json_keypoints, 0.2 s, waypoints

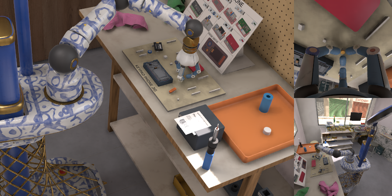R 559 -63 21, 0 0 -100, 21 -98 0, 16, tips 0 -16 133, 14 8 133, -14 8 133. Base. Camera -265 -1440 1351, 32 66 -68, 93 -35 10
{"arm": {"points": [559.2, -63.6, 141.2, 555.1, -45.7, 21.2, 562.8, -81.1, 21.2], "thumb": [0.0, -16.2, 132.9], "index": [14.0, 8.1, 132.8], "middle": [-14.0, 7.9, 132.8]}, "base": [0.0, 0.0, 0.000]}

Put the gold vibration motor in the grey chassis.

{"arm": {"points": [559.3, -63.6, 141.4, 555.9, -49.0, 21.5, 562.1, -77.7, 21.4], "thumb": [0.0, -12.2, 132.9], "index": [9.9, 5.6, 132.8], "middle": [-10.0, 6.3, 132.8]}, "base": [-0.1, 0.1, 0.000]}
